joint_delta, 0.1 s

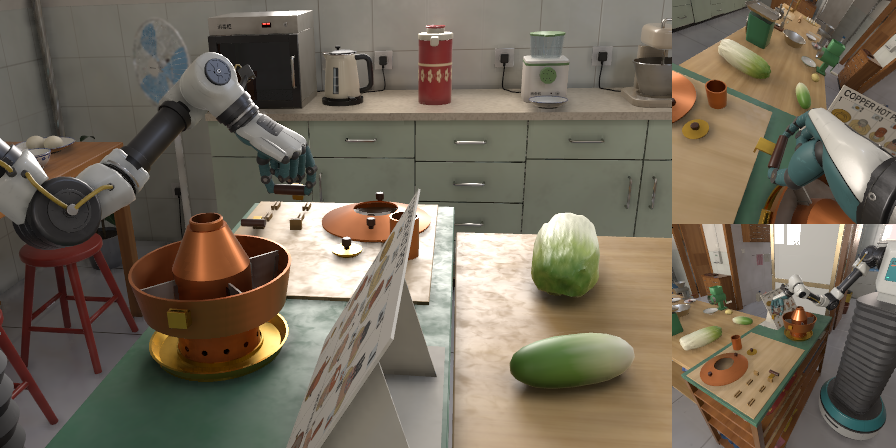R joints 24 21 94 -11 -95 69, 515 -441 223, 20 7 -98, 30 -96 -1, 34, tips 15 13 124, 15 78 125, 7 45 63, -10 43 56, -22 41 51. Torso joints 444. Base. Camera -334 -1122 567, 77 53 -36, 56 -83 -4

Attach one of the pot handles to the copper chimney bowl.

R505494494493501497485t502525496i503476495m500500500r500499500l501499501 B456489438
